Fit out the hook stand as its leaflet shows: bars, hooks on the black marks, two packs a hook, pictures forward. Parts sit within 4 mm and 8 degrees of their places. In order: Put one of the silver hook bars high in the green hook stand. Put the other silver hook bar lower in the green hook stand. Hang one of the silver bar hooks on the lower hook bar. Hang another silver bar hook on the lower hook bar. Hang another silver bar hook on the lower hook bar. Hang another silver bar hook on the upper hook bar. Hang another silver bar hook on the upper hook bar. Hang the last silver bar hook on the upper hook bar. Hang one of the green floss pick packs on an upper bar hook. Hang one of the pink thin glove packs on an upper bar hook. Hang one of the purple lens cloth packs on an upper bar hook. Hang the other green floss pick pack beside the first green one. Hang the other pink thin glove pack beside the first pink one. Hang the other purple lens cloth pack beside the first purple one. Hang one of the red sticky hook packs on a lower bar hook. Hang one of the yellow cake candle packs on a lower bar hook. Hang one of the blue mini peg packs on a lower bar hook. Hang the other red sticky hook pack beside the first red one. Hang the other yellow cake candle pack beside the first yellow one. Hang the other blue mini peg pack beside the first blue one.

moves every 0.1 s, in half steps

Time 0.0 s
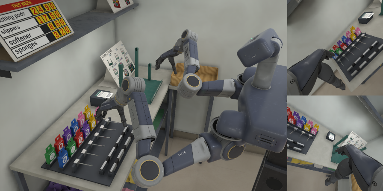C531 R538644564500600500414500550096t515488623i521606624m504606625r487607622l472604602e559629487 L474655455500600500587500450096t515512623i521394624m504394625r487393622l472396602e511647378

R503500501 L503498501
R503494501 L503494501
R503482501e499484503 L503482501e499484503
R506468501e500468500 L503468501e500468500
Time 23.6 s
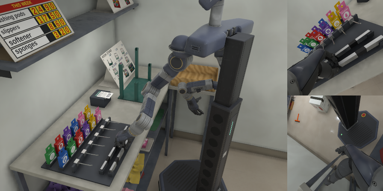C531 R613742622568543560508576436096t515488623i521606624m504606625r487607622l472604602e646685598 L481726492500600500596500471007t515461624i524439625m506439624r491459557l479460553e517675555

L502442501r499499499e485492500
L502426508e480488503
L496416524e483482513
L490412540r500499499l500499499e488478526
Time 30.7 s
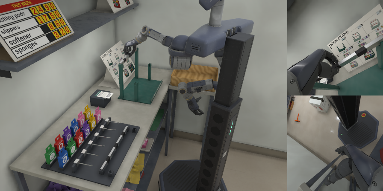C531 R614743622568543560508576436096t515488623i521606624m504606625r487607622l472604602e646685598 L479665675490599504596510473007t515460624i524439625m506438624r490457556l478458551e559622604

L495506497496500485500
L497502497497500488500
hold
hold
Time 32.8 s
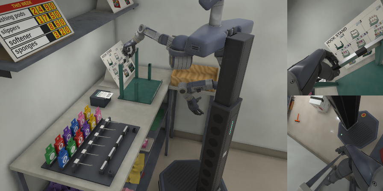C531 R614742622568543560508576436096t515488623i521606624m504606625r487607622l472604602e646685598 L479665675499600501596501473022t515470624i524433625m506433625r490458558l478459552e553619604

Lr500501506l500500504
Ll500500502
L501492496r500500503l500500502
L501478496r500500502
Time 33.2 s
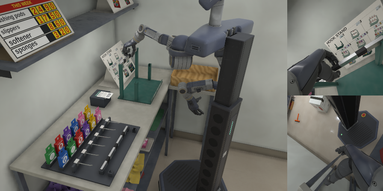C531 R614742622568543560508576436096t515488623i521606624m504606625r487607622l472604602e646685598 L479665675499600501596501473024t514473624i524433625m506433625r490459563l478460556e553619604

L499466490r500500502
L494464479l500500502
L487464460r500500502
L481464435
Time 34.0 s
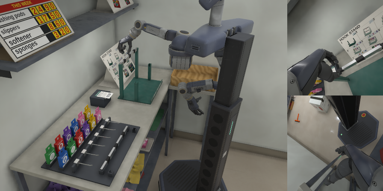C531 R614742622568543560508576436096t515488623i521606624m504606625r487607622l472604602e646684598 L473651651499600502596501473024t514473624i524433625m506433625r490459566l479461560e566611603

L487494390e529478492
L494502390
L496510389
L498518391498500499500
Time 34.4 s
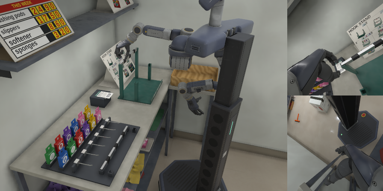C531 R614742622568543560508576436096t515488623i521606624m504606625r487607622l472604602e646685598 L471652626499600502596502473024t514473624i524433625m506433625r490459566l479461560e572607602

L500524392e505482497
L503532394
L505536395
L506538397
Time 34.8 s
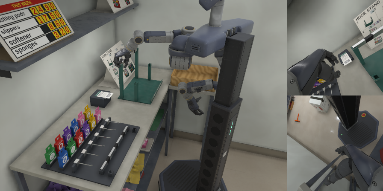C531 R614742622568543560508576436096t515488623i521606624m504606625r487607622l472604602e646685598 L471658603500600501596501472024t514473624i524433625m506433625r490459566l479461560e572604601

L506542397e477500506
L504546400
L505548401
L505550401498502499500
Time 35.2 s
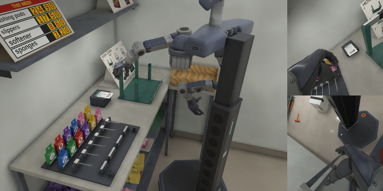C531 R614742622568543560508576436096t515488623i521606624m504606625r487607622l472604602e646685598 L472669581499600501596501473024t514473624i524433625m506433625r490459566l479461560e565607603

L505550401
L505550403
L504552404e410556497
L502554404e402558489
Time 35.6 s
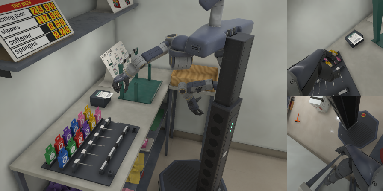C531 R614742622568543560508576436096t515488623i521606624m504606625r487607622l472604602e646685598 L473680560500600500596500472024t514473624i524433625m506433625r490459567l479461560e548618604

L502554404e399564477
L502554404e400568464
L500554405e402570451
L500554405e408570442
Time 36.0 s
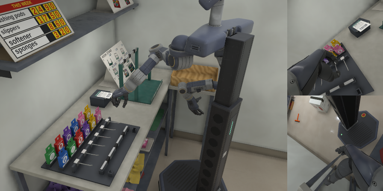C531 R613742622568543560508576436096t515488623i521606624m504606625r487607622l472604602e646685598 L473691541500600500596500472024t514473624i524433625m506433625r490459567l479461560e525633597

L498554405e416566431
L496554406e426562424
L496554406e437560417
L496554406e446556415
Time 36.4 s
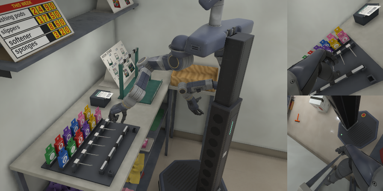C531 R613742622568543560508576436096t515488623i521606624m504606625r487607622l472604602e646685598 L472705518500600501596500472024t514473624i524433625m506433625r490459567l479461560e508648580

L492552409e457548416
L493548417e466540420
L494540431498500501500e476530434
L495530452
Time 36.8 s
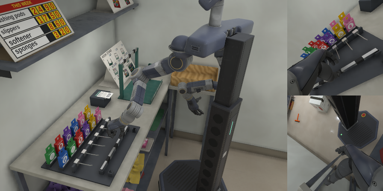C531 R613742622568543560508576436096t515488623i521606624m504606625r487607622l472604602e646685598 L470716499500600501596500471024t514473624i524433625m506433625r490459567l479461560e500657562

L497520472
L499508488
hold
hold
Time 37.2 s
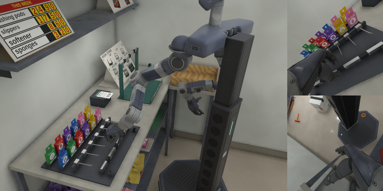C531 R613742622568543560508576436096t515488623i521606624m504606625r487607622l472604602e646685598 L469719495500600500596500471024t514473624i524433625m506433625r490459567l479461560e499659558

hold
hold
L502498501
L505498503
hold
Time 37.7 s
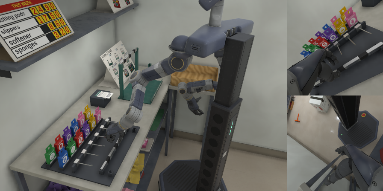C531 R613742622568543560508576436096t515488623i521606624m504606625r487607622l472604602e646685598 L469719496500600500596500471024t514473624i524433625m506433625r490459567l479461560e499659559

hold
L502498499
hold
L502504499
L502514499
L502522499
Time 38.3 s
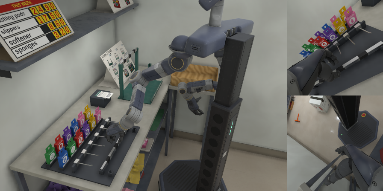C531 R613742622568543560508576436096t515488623i521606624m504606625r487607622l472604602e646685598 L469720496500600500596500471024t514473624i524433625m506433625r490459567l479461560e500659558

L500528500
L500530500e503504495
L502526499
L504518499
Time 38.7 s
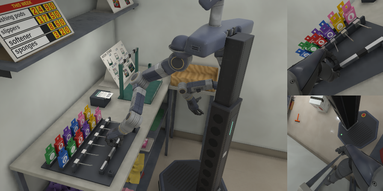C531 R613742622568543560508576436096t515488623i521606624m504606625r487607622l472604602e646685598 L469727496500600500596500471024t514473624i524433625m506433625r490459567l479461560e501661557

L502508499
hold
hold
Lt501496500i500504500m500504500
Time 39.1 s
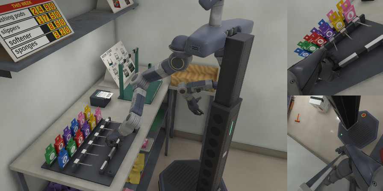C531 R613742622568543560508576436096t515488623i521606624m504606625r487607622l472604602e646685598 L469728496500600500596500472024t514473624i524433625m506433625r490459567l479461560e501661557

hold
Lt500496500
Lt500497500i499504500m500504500
Lt500497500
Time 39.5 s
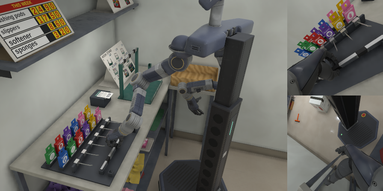C531 R613742622568543560508576436096t515488623i521606624m504606625r487607622l472604602e646685598 L469728496500600500596500472014t515468624i524438625m506438625r490459567l479461560e501661557

Lt500497500i500504500m500504500
Lt500497500i500504500m500504500
Lt500497500i500504500
Lt500499500i499500500m501500500
Lt501491497i499503498m500503498r500500498l500500498
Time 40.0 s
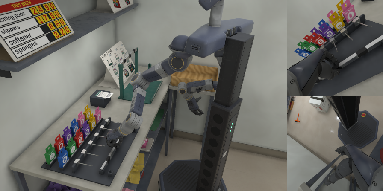C531 R613742622568543560508576436096t515488623i521606624m504606625r487607622l472604602e646685598 L469728496500600500596500471010t515466625i523441625m507441625r490459566l479461560e501661557

Lt502484494i499506497m500506497r500500497
Lt502481493i499509497m499508496l501500497
Lm499509496r500500497l501499497
Lr500500497
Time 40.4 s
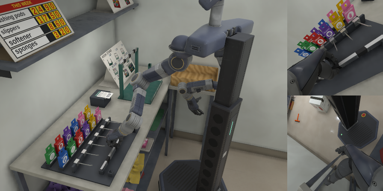C531 R613742622568543560508576436096t515488623i521606624m504606625r487607622l472604602e646685598 L469728496500600500596500472007t515464624i524442625m506441625r490459563l479461556e501661557

Lr500500497l500500498
Lr500500497l500500498
hold
L504490499r500500497l500499498
L502474499
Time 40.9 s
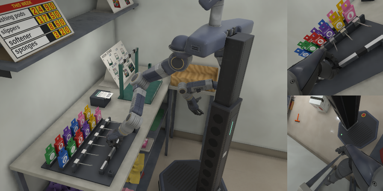C531 R613742622568543560508576436096t515488623i521606624m504606625r487607622l472604602e646685598 L469728496500600500596500472007t515464624i524442625m506442625r491460559l479460553e501661557

L502454501
L503434503r499499498l500499498e486478510
L506420513e486472518
L508412531e495468535
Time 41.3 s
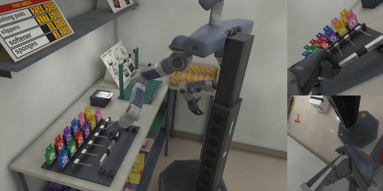C531 R613742622568543560508576436096t515488623i521606624m504606625r487607622l472604602e646685598 L469714497500600500596500472007t515464624i524442625m506442624r490459557l478459551e499657560

L513412550r500498499e505464550
L517420566e519464563
L520430577e533464572
L522440585e548462578
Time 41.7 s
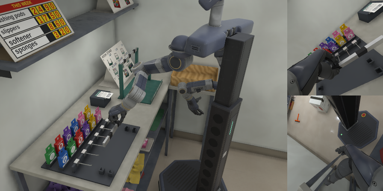C531 R613742622568543560509576436096t515488623i521606624m504606625r487607622l472604602e646685598 L472697511500600499596500472007t515464624i524442625m506442624r490457556l478459551e503649574

L525448588e561458583
L526454590e578456583
L526458592e593452579
L527462594e610448572
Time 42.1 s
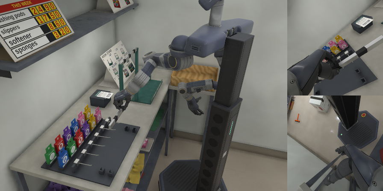C531 R613742622568543560509576436096t515488623i521606624m504606625r487607622l472604602e646685598 L478686531500600500596500472007t515464624i524442625m506442624r490457556l478459551e521639593

L527466596e627444559
L527468596e643444547
L527472596e650442529
L528474598e653444507
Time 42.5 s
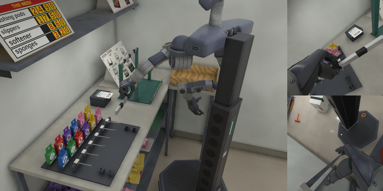C531 R614742622568543560509576436096t515488623i521606624m504606625r487607622l472604602e646685598 L484680553500600500596500472007t515464624i524442625m506442624r490457556l478459551e552627604

L529476600e650442489
L530478598e636442474
L530480598
L530484600e600482455
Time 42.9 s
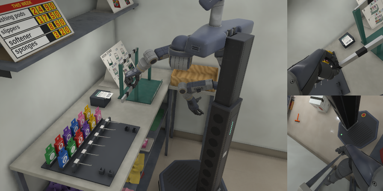C531 R614742622568543560508576436096t515488623i521606624m504606625r487607622l472604602e646685598 L490675575500600500596500471007t515464624i524442625m506442624r490457556l478459551e582614598

L530486600e586496457
L530488598e566502460
L530490600502500501500e552518463
L532492597503500503500
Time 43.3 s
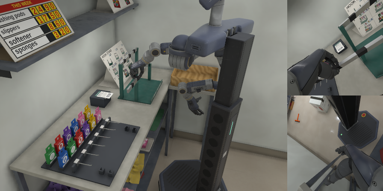C531 R614742622568543560508576436096t515488623i521606624m504606625r487607622l472604602e646684598 L497673598500600500596500471007t515464624i524442625m506442624r490457556l478459551e598616589

L532496597503500505500
L532498599504500507500
L530502598504500514500
L528508598505500519500e515550477
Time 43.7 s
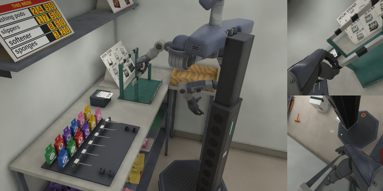C531 R614742622568543560508576436096t515488623i521606624m504606625r487607622l472604602e646685598 L503673621493600501595507471007t515464624i524442625m506442624r490457556l478459551e604622583

L526514599508500523500t501483494l500499500e507562480
L522520598509500525500e495576483
L517524597507500527500e480584487
L513530596508500529500e465584493
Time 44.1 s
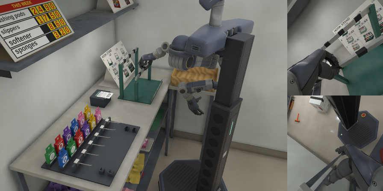C531 R614742622568543560508576435096t515488623i521606624m504606625r487607622l472604602e646685598 L507677644474596505592527471007t515464624i524442625m506442625r490457556l478458551e603638580

L508534591510500528500e454576500
L503534582509500527500e448560507
L501530566508500521500
L500526546506500513500
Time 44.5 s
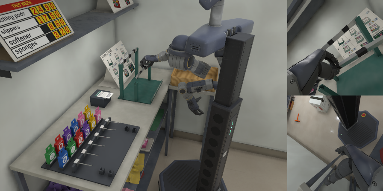C531 R614742622568543560508576435096t515488623i521606624m504606625r487607622l472604602e646685598 L507684663455589510585546473007t515464624i524442625m506442625r490457556l478458551e592651581

L499516527504502507500
L501504510
hold
hold
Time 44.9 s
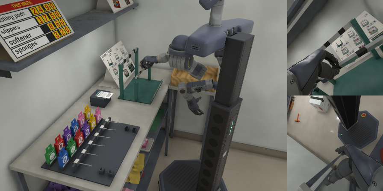C531 R614742622568543560508576436096t515488623i521606624m504606625r487607622l472604602e646685598 L507687667452587511583549473007t515464624i524442625m506442624r490457556l478458551e589654582

hold
hold
hold
L498498494
hold
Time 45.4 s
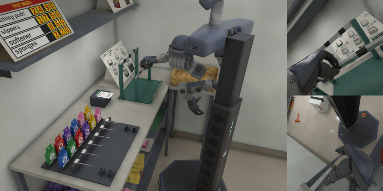C531 R614742622568543560508576435096t515488623i521606624m504606625r487607622l472604602e646685598 L507687666452587511583549473007t515464624i524442625m506442625r490457556l478458551e589654582

hold
L499496498500498500500
hold
L501498498
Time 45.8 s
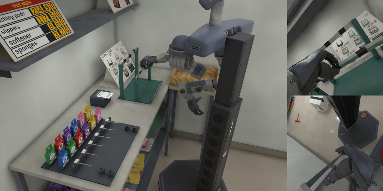C531 R614742622568543560508576435096t515488623i521606624m504606625r487607622l472604602e646685598 L507687666452587511583549474007t515464624i524442625m506442624r490457556l478458551e588653582

L501504496501500502500
L501508496501502504500
L501508496503502503500
L501508496503500503500
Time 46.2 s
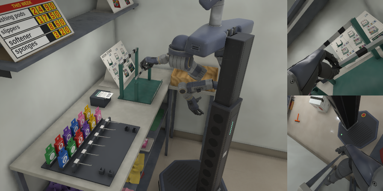C531 R614742622568543560508576436096t515488623i521606624m504606625r487607622l472604602e646685598 L507688666450586512582551474007t515464624i524442625m506442625r490457556l478458551e588655581

L501510498
L502510499
L499508498502500499500
L501508498504500499500
